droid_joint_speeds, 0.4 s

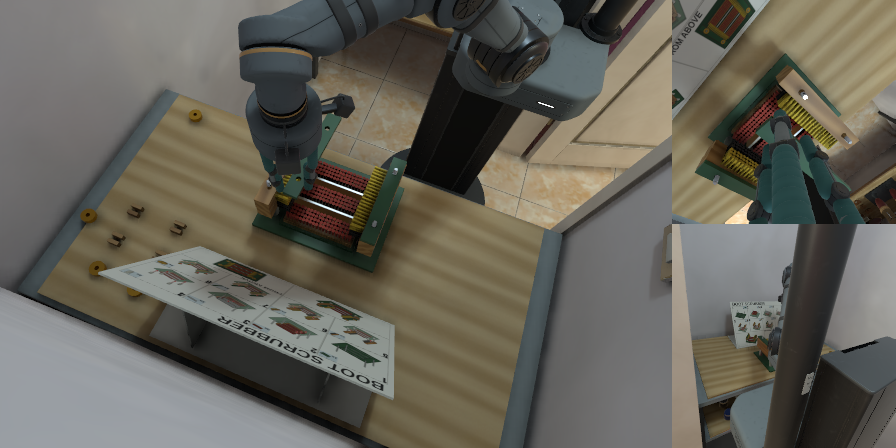R joints 11 26 39 62 -32 99 -64, 549 -295 193, -7 0 -100, -5 -100 0, 41. Torso joints 758. Base. Camera 886 -119 838, -40 -11 -91, -37 93 5

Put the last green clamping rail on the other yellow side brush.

[0.17, -0.11, 0.21, -0.22, -0.01, 0.00, -0.16, 0.76, 0.000, 0.000, 0.000, 0.000]
